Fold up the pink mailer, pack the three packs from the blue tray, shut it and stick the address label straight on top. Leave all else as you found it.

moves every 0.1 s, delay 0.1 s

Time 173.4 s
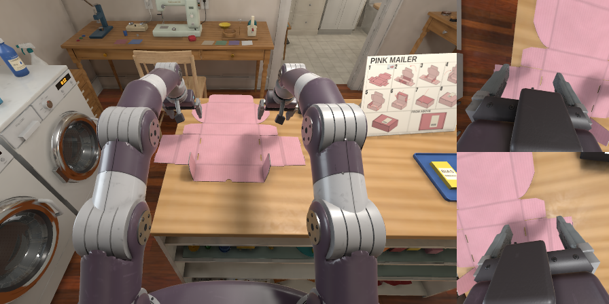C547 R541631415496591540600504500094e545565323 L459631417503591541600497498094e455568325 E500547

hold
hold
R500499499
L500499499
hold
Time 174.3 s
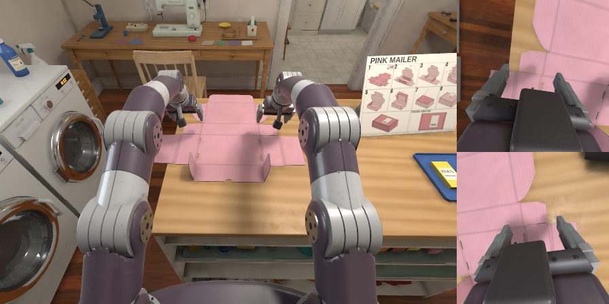C547 R541639419497590544600504500094e545569325 L460639421504590544600497497094e455572327 E500547

R498541507 L503541507503501499500
R499526501 L502525501
R495512499 L505512498
R489504498501500500500 L511504498
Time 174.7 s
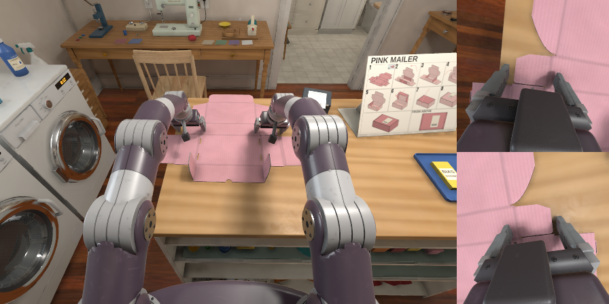C547 R540654421497588547600503500094e544577329 L461654424506588546600496496094e456581331 E500547

R487504499 L513503498500500500500
L509503499
hold
hold
R494502500 L505500499
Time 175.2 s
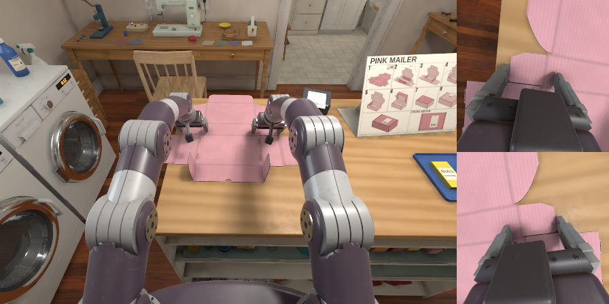C547 R538654422498588548600503499094e543577330 L463655425504588547600498496094e457581332 E500547

R493500500 L504498499
R493498500 L503496499
R494496499 L504495499
R494493499 L505493499
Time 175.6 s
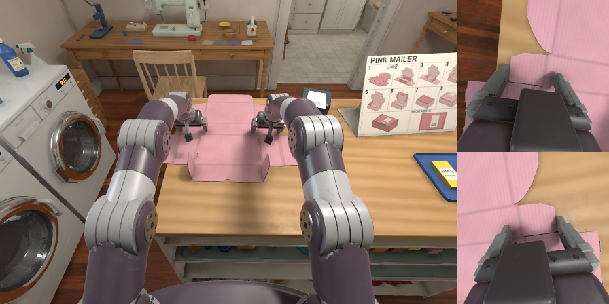C547 R537654421498588547600502499094e542577330 L462654424504588547600498496094e457580331 E500547

R494491499 L506490498
R493488499 L507487498
R491486498 L509486498
R489485499 L510486498
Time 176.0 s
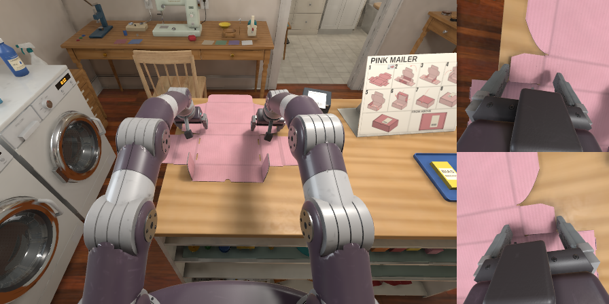C547 R536649422499588547600502499094e542575329 L463649424503588547600498496094e457578330 E500547

R488486499 L512486498
R486487499 L514487498
R486488499 L514489498
R495492499 L505493499
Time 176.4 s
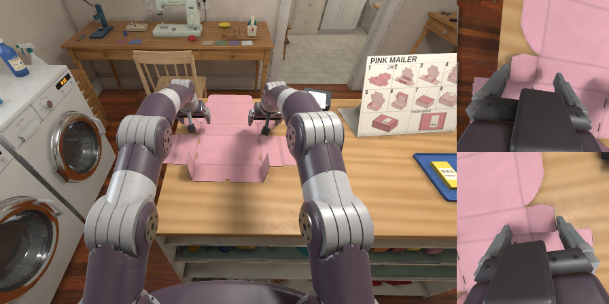C547 R532642422499588547600501499094e540573328 L467642424503588547600498496094e459576329 E500547

R507498499 L493498499
R518506500 L483505500
R521512498 L479512499
R514510498 L485510499
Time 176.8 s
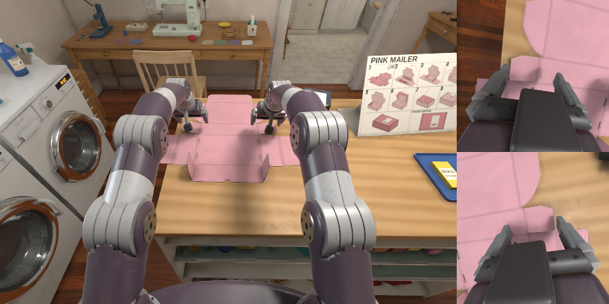C547 R538645421497588547600503500094e543573328 L461645424505588547600496496094e456577329 E500547

L495503499
R501499498
hold
hold
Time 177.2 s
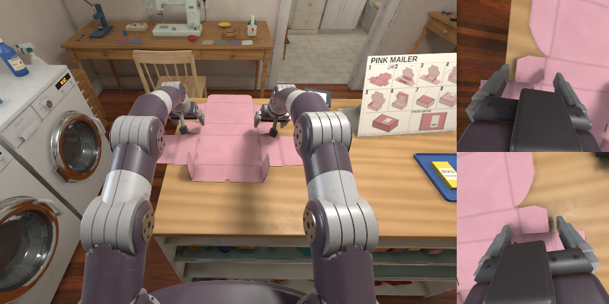C547 R539646421497588547600504500094e544573328 L460646424505588547600496496094e455577330 E500547

hold
L500499498
R500498498 L500498497
hold
hold
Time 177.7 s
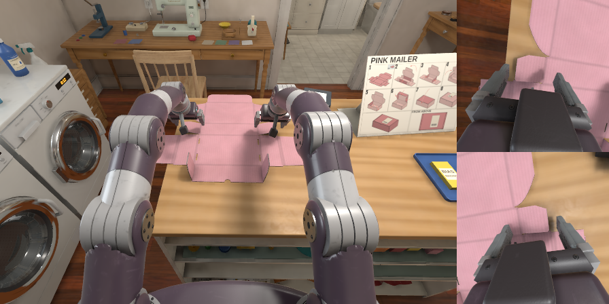C547 R539646421497588547600504500094e544573328 L460646424505588547600496496094e455576329 E500547

hold
R496514499 L501515499
R491526499 L504528500
R488521500 L508522500
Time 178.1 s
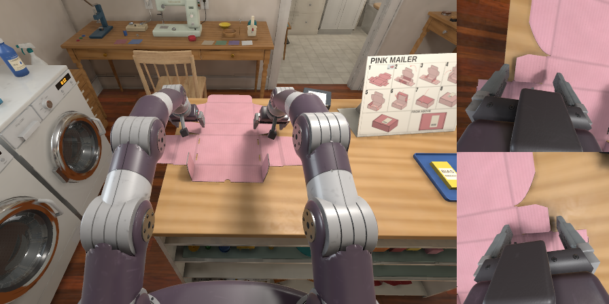C547 R538652421497588547600504500094e543576329 L461652424505588547600496496094e456579331 E500547

R488504500 L510506499
R491491498 L509491497
R493485498500499500493 L508484497500500500493
R491483499 L509482498
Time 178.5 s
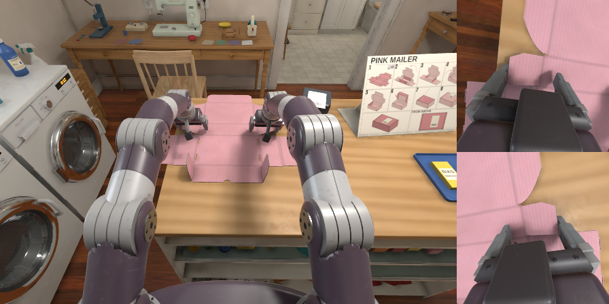C547 R534650421498588547600503500092e541575329 L463650424504588547600497496088e457579330 E500547

R489482499500500501487 L511483499499500499492
R487484499 L513484499
R485485500500499501493 L515485499500501500492
R485486500 L516487498
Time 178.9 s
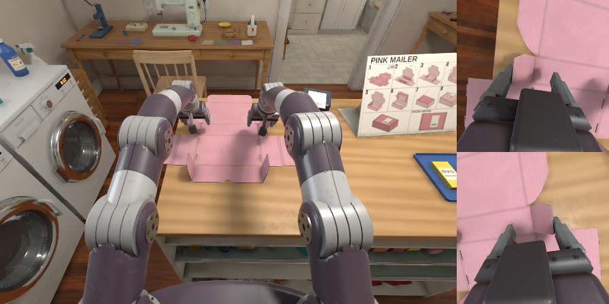C547 R529643421497588547600504500073e539573327 L469643424505588546600497496073e460577329 E500547

R485490499500500500493 L516489498500500499493
R485493498500499501500 L514492498501500498500
R487495498501498503493 L512495498501502497493
R488498499501497505500 L511499498501503495500
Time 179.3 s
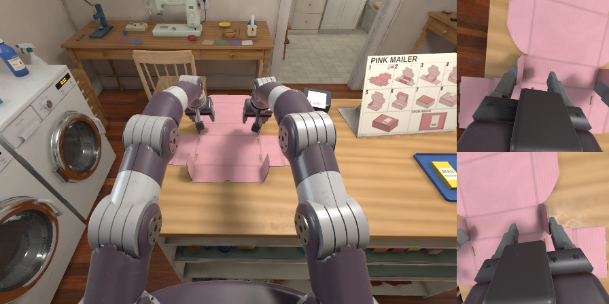C547 R523640421495588548600505501059e536573327 L475640424507588547600494495059e462576328 E500547

R489503498501497506492 L511502498501503494493
R490506498502497506500 L510506498501504494500
R490508499502496507493 L510508498502504494492
R489508499502496507500 L511508498502504493500
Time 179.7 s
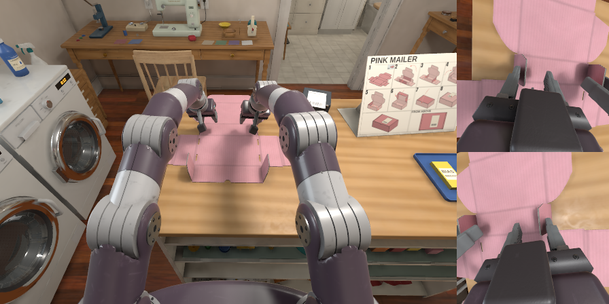C547 R518643421484586549599514507044e537573327 L480643423517586548598486490044e462576328 E500547

R488508498502496508500 L512508497501504492500
R488509498502495508500 L512509497501504492500
R490510498502495508500 L510511497502505492500
R492511498501496507500 L508510498502504493500
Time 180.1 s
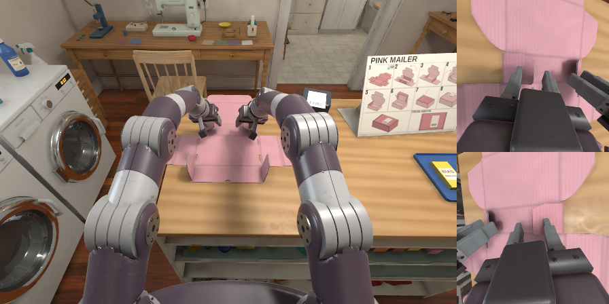C547 R513647421472582550596525513044e538574328 L484647423530582549595475483044e461577329 E500547

R495506498501497505500 L505506498501503495500
R499484499500500500500 L501484499500500500500
R503460499499503496540 L498460499499497504540
R508451495499504493540 L492450495499496507540
